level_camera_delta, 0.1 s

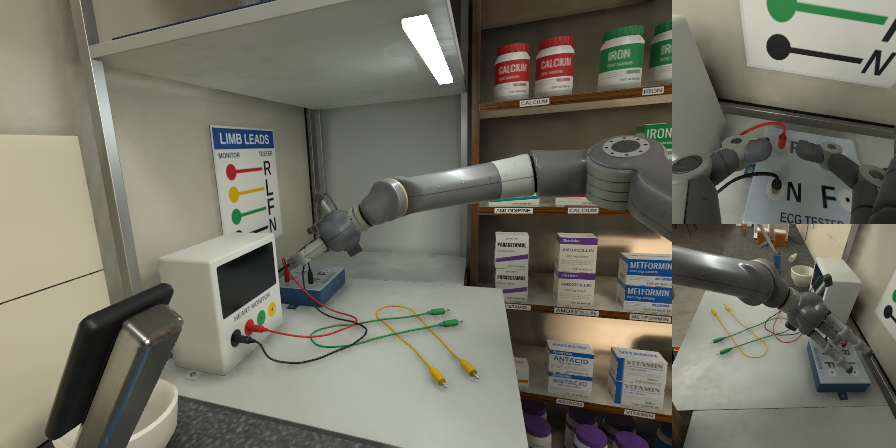R -110 242 853, -82 50 27, 28 -6 96, 25, tips 0 -25 158, 30 124 157, 0 23 160, -30 125 157. Base. Camera 352, -1 19 98, 100 6 0

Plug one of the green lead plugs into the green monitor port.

R529478484500499493501t500500500i500500500m500501500r500500500 B500500500
